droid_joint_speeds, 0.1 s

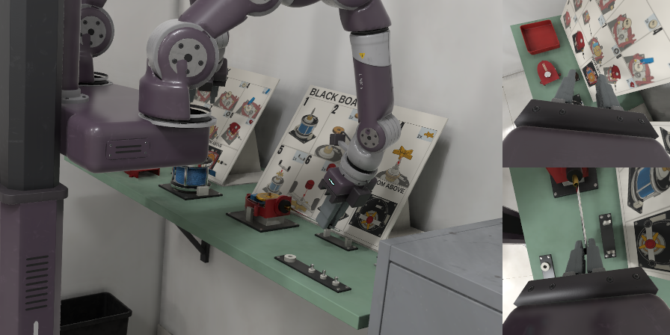R joints 22 43 28 97 51 35 20, 400 -217 61, 1 48 -88, 100 0 1, 11. L joints -7 18 23 123 -95 41 -24, 425 288 217, 35 61 -71, 87 -50 -1, 40. Torso joints 714. Base. Camera -615 -1272 511, 59 77 -24, 80 -59 8

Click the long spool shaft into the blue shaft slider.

[-0.05, -0.01, 0.03, 0.01, 0.07, -0.03, -0.03, 1.00, 0.00, 0.00, 0.00, 0.00, 0.00, 0.00, 0.00, 0.58, 0.000, 0.000, 0.000, 0.00]
